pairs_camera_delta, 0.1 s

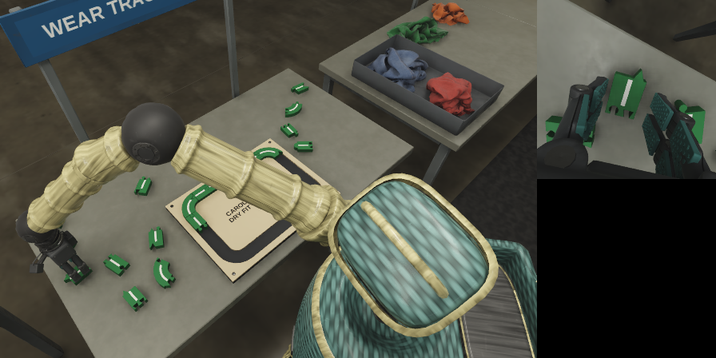R -580 260 1125, 0 63 78, -79 -48 39, 57. Base. Camera 1090, 0 -63 -78

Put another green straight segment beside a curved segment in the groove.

position x=+1 y=+6 z=+5 rotation rx=+0.0 ry=-0.3 rz=-0.4 | base forward=+0 left=+0 turn_left=+0.0
